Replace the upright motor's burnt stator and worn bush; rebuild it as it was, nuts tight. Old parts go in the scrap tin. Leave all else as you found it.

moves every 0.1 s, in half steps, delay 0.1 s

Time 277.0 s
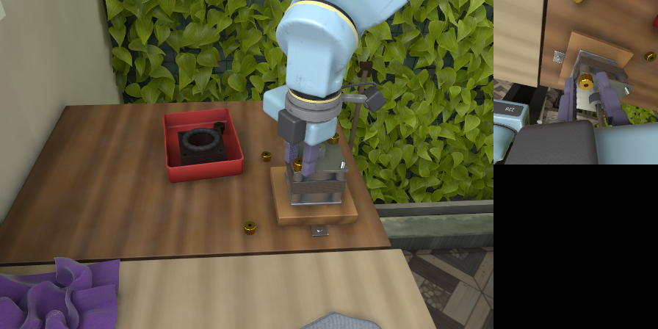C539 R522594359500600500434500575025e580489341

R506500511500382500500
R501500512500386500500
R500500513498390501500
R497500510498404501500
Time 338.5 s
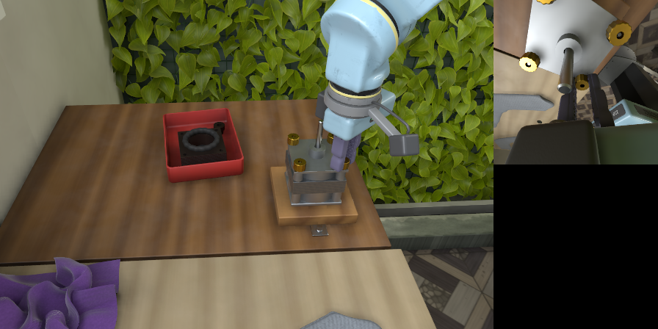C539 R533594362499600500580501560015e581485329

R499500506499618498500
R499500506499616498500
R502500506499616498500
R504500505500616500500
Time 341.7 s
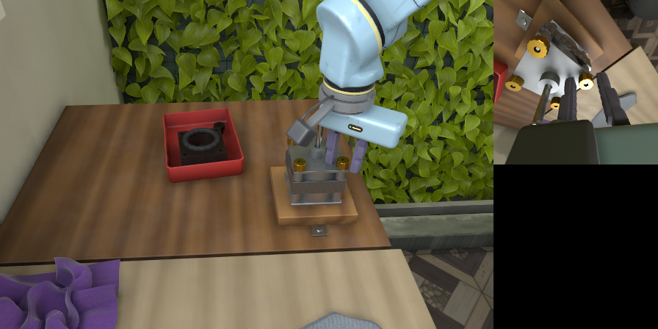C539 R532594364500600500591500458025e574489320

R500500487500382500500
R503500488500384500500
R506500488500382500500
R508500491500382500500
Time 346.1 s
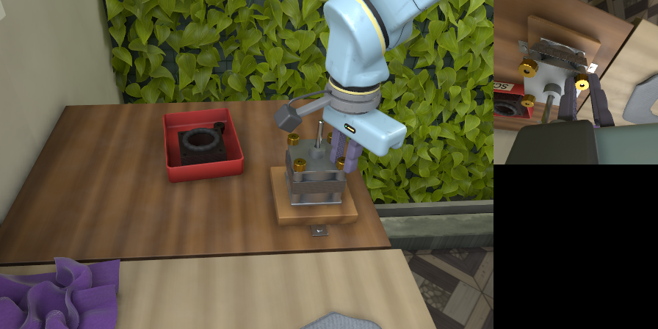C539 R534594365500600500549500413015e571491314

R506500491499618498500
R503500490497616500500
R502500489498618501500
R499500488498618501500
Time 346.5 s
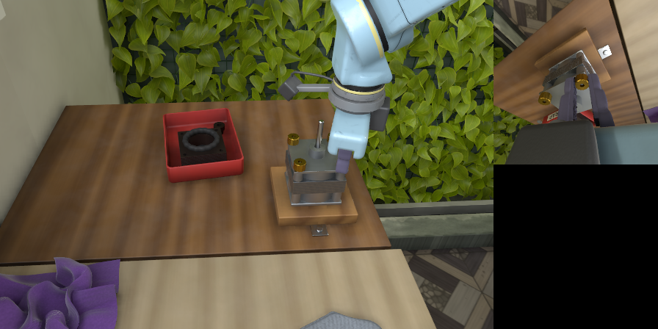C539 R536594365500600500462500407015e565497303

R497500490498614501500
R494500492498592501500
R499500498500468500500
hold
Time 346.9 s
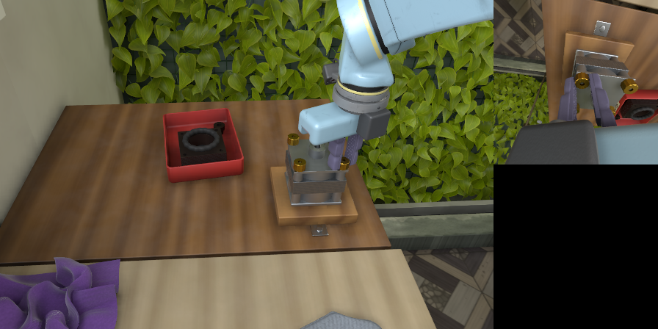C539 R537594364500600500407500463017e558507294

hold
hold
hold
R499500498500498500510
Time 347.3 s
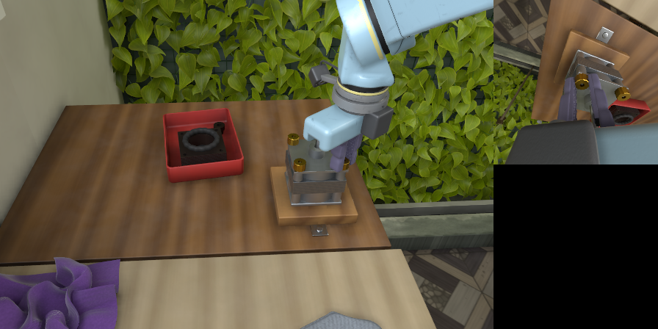C539 R537594364500600501422500438015e560503297

R500500500
R502500503
R505496504
R504482502
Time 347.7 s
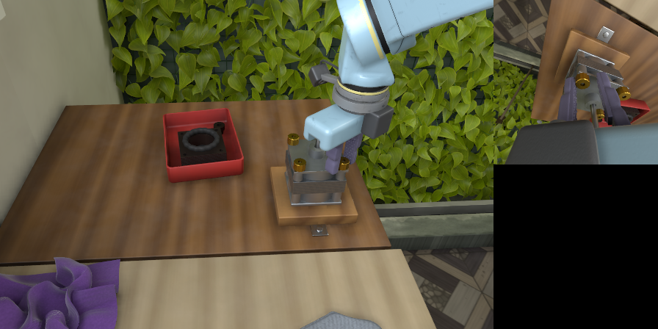C539 R537594365500600501422500437025e560503297

R504462499499500498540
R514440495499500498540
R526424488500500500540
R543420478
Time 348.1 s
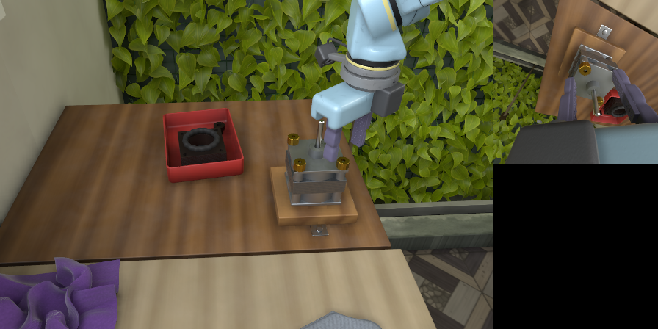C539 R539584364500600500422500437051e565499296

R554424472
R557436470
R554446472
R548466477
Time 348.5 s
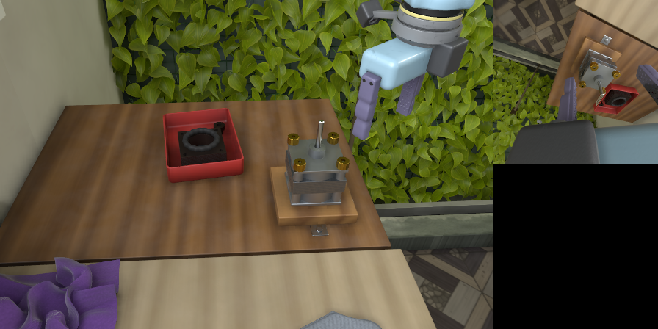C539 R550568358500600501422500437072e580487290

R537488482e540478490
R522508489e518490497
R511518494
R502516496
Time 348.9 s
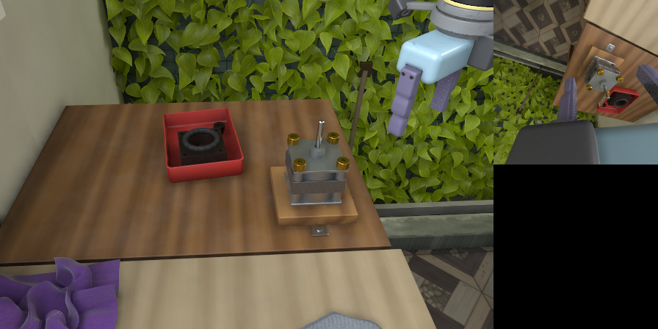C539 R557566355500600500422500437072e589482288

R500506500
hold
hold
hold
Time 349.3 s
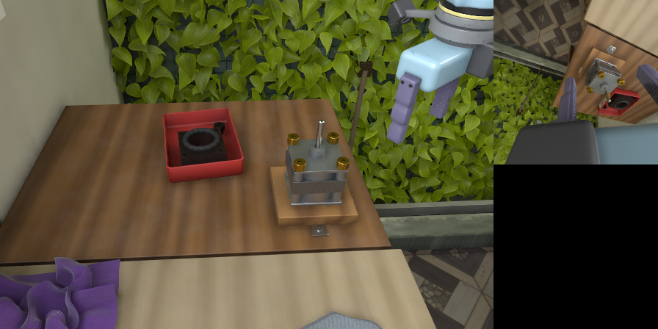C539 R557568355500600500422501437072e588482287

hold
hold
hold
hold
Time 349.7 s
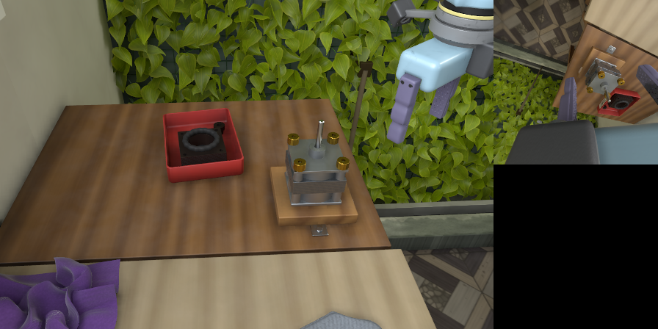C539 R557568355500600500422501437072e588482287

hold
hold
hold
hold
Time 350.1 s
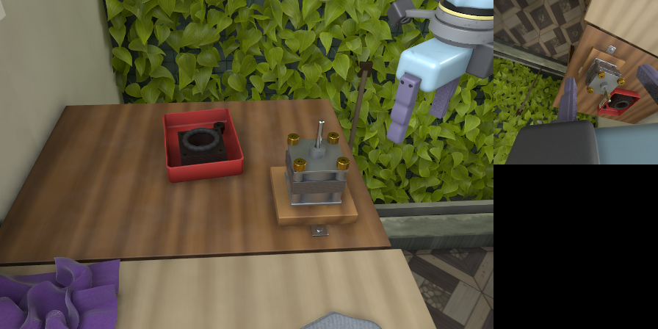C539 R557568355500600500422501437072e588482287

done
